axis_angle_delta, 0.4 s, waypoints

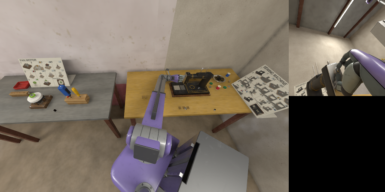R 99 -719 999, -79 -62 1, -46 60 65, 0, tips 10 34 104, 18 62 104, 7 33 70, -8 29 64, -17 31 56. Base. Head -55 53. Camera -3 107 1669, 34 -49 -80, -82 -57 0

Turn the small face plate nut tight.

position: -0.2 0.0 0.3; rotation: 0.79 0.61 -0.01 44.9; gripper: 0.6; thumb: 0.1 -0.6 0.1; index: -0.1 0.3 0.0; middle: 0.0 0.0 0.0; ring: 0.1 0.0 0.0; little: 0.1 0.0 0.0
base: 0.0 0.1 0.0
